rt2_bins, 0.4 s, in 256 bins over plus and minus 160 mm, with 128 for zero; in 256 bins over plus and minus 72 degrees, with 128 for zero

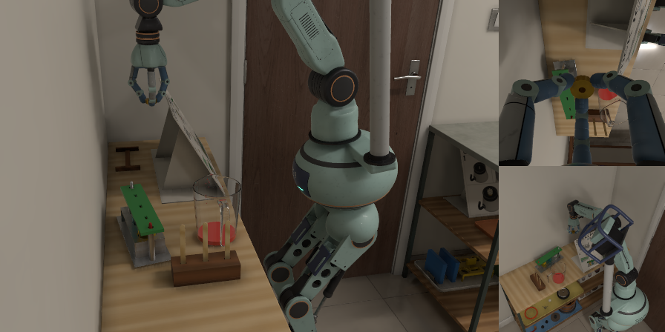R 522 68 306, 0 -1 -100, -89 45 0, 24, tips 0 -19 146, 17 10 145, -18 10 146. Base. Camera 576 1390 697, -22 -89 -41, -97 23 3

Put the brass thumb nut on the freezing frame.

0 159 177 88 128 128 159 239 128 128 128 128 128 128 128 128 128 128 128 128
